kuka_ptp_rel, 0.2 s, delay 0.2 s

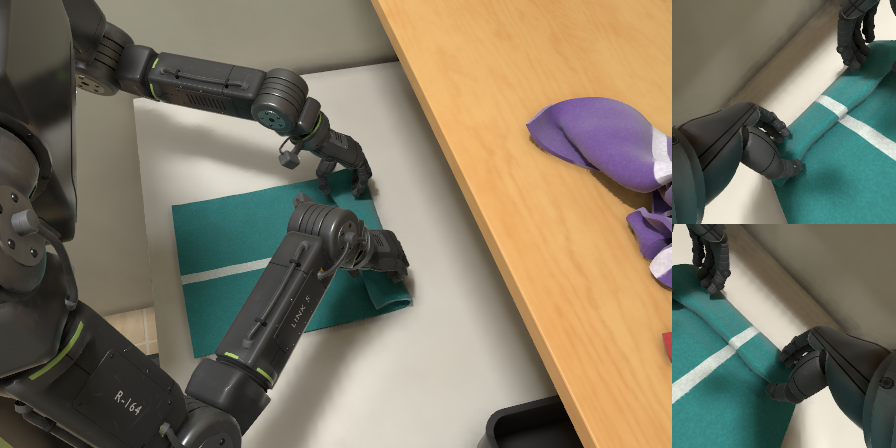R joints 15 16 -49 99 2 -67 45, 452 -13 44, -4 8 -100, 98 18 -3, 33, tips 13 16 104, 18 62 105, 3 62 106, -10 63 102, -23 64 91. L joints 2 26 -29 107 11 -61 30, 448 143 44, -3 -8 -100, -99 14 2, 34, tips 13 -16 104, 18 -63 106, 4 -62 105, -10 -63 102, -23 -65 92. Torso joints 840. Base. Camera 249 -491 851, 17 57 -81, 97 -24 4

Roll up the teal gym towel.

R: PTP_REL {A1 3.09, A2 -0.71, A3 -0.34, A4 -3.85, A5 3.06, A6 0.10, A7 -1.21}
L: PTP_REL {A1 3.55, A2 -1.10, A3 -0.33, A4 -3.94, A5 2.14, A6 -1.48, A7 -1.74}
